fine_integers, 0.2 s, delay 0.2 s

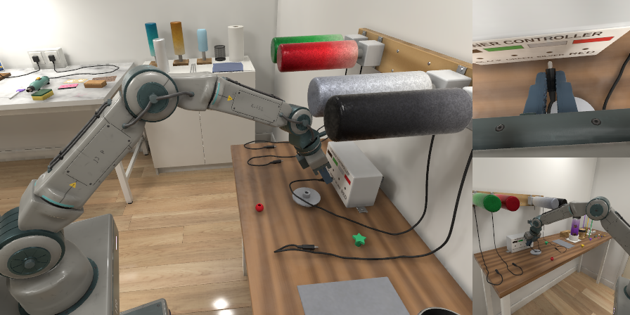R 787 24 840, 49 -13 -86, -26 -97 0, 11. Camera 334 -501 1344, 27 79 -55, 94 -34 -3
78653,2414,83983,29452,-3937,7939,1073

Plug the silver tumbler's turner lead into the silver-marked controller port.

80085,1913,83935,29488,-3811,7947,17
